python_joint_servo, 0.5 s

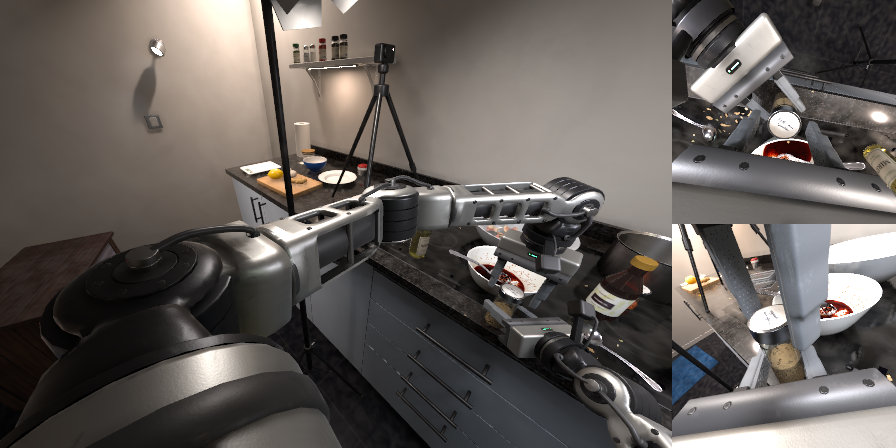R joints 47 6 -60 65 -110 19 -30, 585 132 49, 52 80 -31, 84 -55 0, 38. L joints 83 15 -78 52 -101 94 -137, 582 126 107, -1 -1 -100, -11 99 -1, 64. Torso joints 479. Base. Head 55 32. Camera 91 73 474, 49 69 -53, 82 -57 0
right.servo_j([0.812, 0.106, -1.051, 1.133, -1.917, 0.336, -0.521])
right.gripper.move(0.038)
left.servo_j([1.448, 0.264, -1.365, 0.915, -1.760, 1.639, -2.396])
left.gripper.move(0.064)
torso.move(0.479)
base.move(0.000, 0.000, 0.000)
head.move(0.960, 0.559)

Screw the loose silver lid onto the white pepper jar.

right.servo_j([0.812, 0.106, -1.051, 1.133, -1.916, 0.337, -0.521])
right.gripper.move(0.033)
left.servo_j([1.530, 0.329, -1.335, 1.004, -1.713, 1.742, -2.370])
